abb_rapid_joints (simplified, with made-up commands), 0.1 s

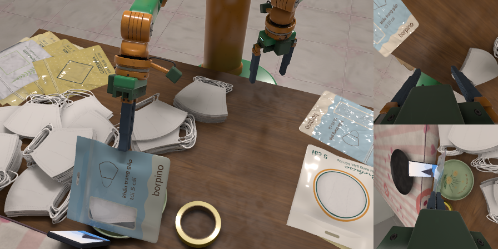R joints -2 24 29 96 16 -68 101, 380 -448 184, 51 -34 -79, -65 45 -61, 2. L joints 7 -7 -54 91 2 -101 55, 226 -28 103, 0 0 -100, 0 -100 0, 80. Torso joints 539. Camera 808 -473 755, -59 22 -78, 34 94 0
T_ROB_R: MoveAbsJ [-1.6,23.8,28.7,96.4,16.1,-68.5,100.7], v10, fine, tool0;
T_ROB_R: g_MoveTo 1.9;
T_ROB_L: MoveAbsJ [6.8,-6.8,-54.2,91.4,1.6,-100.9,54.8], v10, fine, tool0;
T_ROB_L: g_MoveTo 80.0;
Set_torso [539.4];

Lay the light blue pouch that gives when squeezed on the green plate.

T_ROB_R: MoveAbsJ [0.3,18.6,26.8,91.4,6.9,-64.9,106.4], v300, fine, tool0;
T_ROB_R: g_MoveTo 3.9;
T_ROB_L: MoveAbsJ [6.8,-6.9,-54.2,91.4,1.6,-100.9,54.8], v10, fine, tool0;
